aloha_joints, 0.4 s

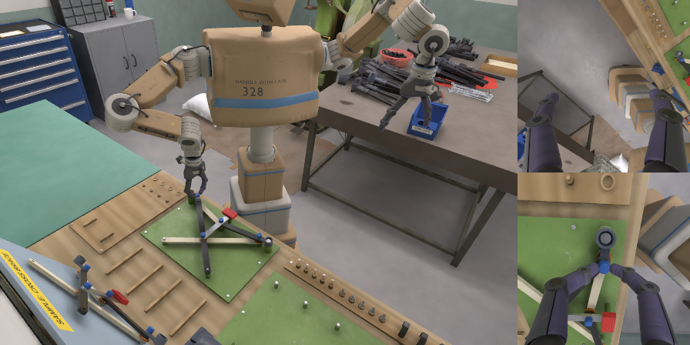R joints 74 50 -114 135 -70 -33 43, 196 -298 74, 0 0 -100, -62 78 0, 13, tips 0 -15 146, 0 15 147. L joints 142 14 -146 70 -76 58 -142, 446 309 445, 0 0 -100, 0 -100 0, 126, tips 0 75 146, 0 -74 147. Torso joints 606. Base. Camera 1147 -311 900, -76 20 -61, 24 97 3
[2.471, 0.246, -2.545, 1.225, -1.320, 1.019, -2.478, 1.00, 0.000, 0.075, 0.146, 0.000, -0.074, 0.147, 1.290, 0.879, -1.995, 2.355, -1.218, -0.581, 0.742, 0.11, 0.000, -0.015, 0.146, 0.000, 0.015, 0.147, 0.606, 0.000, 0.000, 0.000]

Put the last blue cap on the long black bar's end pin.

[2.472, 0.246, -2.545, 1.225, -1.320, 1.019, -2.478, 1.00, 0.000, 0.075, 0.146, 0.000, -0.074, 0.147, 1.265, 0.878, -1.992, 2.320, -1.190, -0.585, 0.700, 0.00, 0.000, -0.009, 0.144, 0.000, 0.007, 0.144, 0.606, 0.000, 0.000, 0.000]
